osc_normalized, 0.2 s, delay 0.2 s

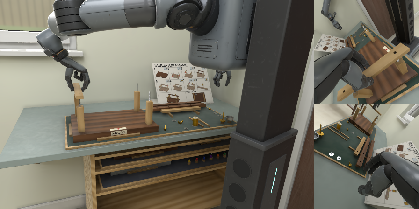R 437 -501 162, 0 0 -100, 36 93 0, 44, tips 17 16 124, 26 77 125, 6 77 124, -13 40 67. L 529 381 206, 1 3 -100, 29 96 3, 22, tips 17 -26 123, 25 -66 125, 6 -65 125, -14 -43 56. Base. Camera -419 670 432, 76 -58 -29, -60 -80 4

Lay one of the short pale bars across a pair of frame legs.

[0.000, 0.000, 0.000, 0.000, 0.000, 0.000, 0.08, 0.000, 0.000, 0.000, 0.000, 0.000, 0.000, 0.000, 0.000, 0.000, 0.000, 0.000, 0.000, -0.004, -0.003, -0.128, 0.000, 0.000, 0.000, 0.85, 0.000, 0.000, 0.000, 0.000, 0.000, 0.000, 0.000, 0.000, 0.000, 0.000, 0.000, 0.000, 0.000, 0.000, 0.000]
